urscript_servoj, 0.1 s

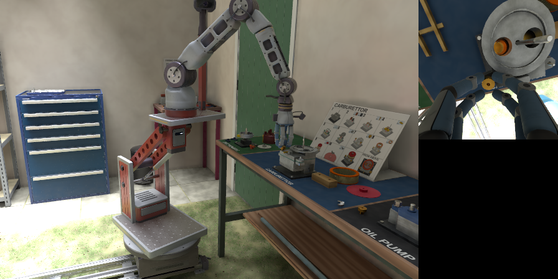R joints -25 43 111 0 26 59, 689 222 113, 0 0 -100, 83 -55 0, 13, tips 18 -14 147, 18 14 147, -18 15 146, -18 -14 147. Torso joints 520. Base. Camera 1515 -885 473, -75 62 -25, 63 77 1
servoj([-0.4394, 0.7486, 1.9339, 0.0033, 0.4581, 1.0223])
rq_move(229)
set_thumb([0.018, -0.014, 0.147])
set_index([0.018, 0.014, 0.147])
set_middle([-0.018, 0.015, 0.146])
set_ring([-0.018, -0.014, 0.147])
set_torso([0.520])
set_base([0.000, 0.000, 0.0000])

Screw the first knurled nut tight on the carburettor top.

servoj([-0.4392, 0.7489, 1.9331, 0.0039, 0.4595, 0.4805])
set_index([0.018, 0.015, 0.147])
set_middle([-0.018, 0.014, 0.147])
set_ring([-0.018, -0.015, 0.147])
